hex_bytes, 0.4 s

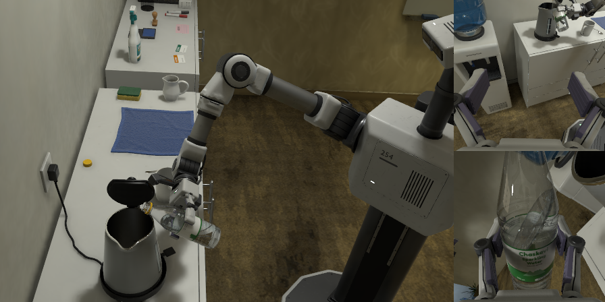R -38 843 756, 2 2 -100, -53 85 0, 57. L 501 666 439, -92 28 26, 27 1 96, 96. Camera 1061, 5 62 79, 100 -9 0

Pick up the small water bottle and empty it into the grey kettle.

8148067EC80080080070F800800801800800800000
